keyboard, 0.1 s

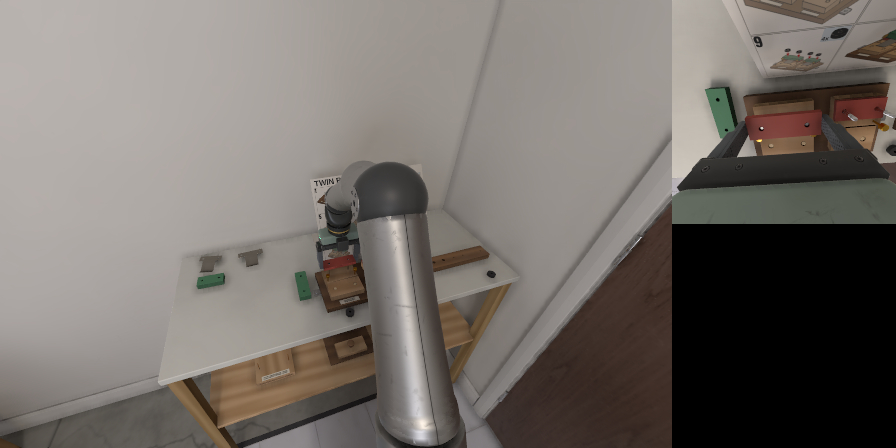R 8 593 615, 0 100 0, 95 0 30, 103. Base. Camera 677, 0 59 81, 100 0 0

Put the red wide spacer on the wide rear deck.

> f2 x11
